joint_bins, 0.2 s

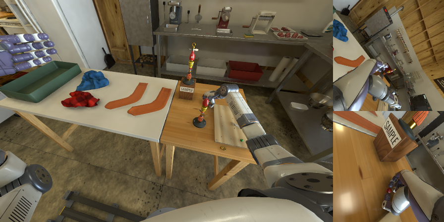R joints 31 38 -8 69 45 -63 -21, 645 -466 796, 2 -8 -100, 98 19 1, 10, tips 17 29 107, 18 65 107, 6 43 74, -10 40 66, -21 39 60. L joints 48 21 17 119 83 -92 93, 479 182 1299, -4 -100 7, -98 6 20, 96, tips 15 12 123, 21 -106 124, 4 -106 125, -13 -107 122, -28 -104 102. Torso joints 674. Camera 127 -22 1386, 66 -19 -73, -27 -96 0

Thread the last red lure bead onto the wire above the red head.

129 128 128 127 128 128 127 25 128 128 128 128 128 128 128 128 128 128 128 128 128 128 128 128 128 128 128 128 128 128 255 128 128 128 128 128 128 128 128 128 128 128 128 128 128 128 128
